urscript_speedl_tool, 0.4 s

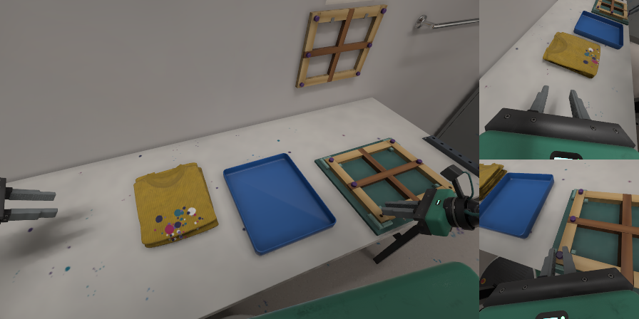R 395 502 301, -50 71 50, 70 0 71, 14. L -435 429 267, 61 68 41, 57 -1 -82, 43. Base. Camera 571, 0 72 69, 100 0 0

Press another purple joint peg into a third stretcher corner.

speedl(in_tool([-0.021, 0.007, 0.024, 0.00, 0.00, 0.00]), a=5) # right
rq_move(254) # right
speedl(in_tool([0.000, 0.000, 0.000, 0.00, 0.00, 0.00]), a=5) # left
rq_move(156) # left
set_base([0.000, 0.000, 0.000])
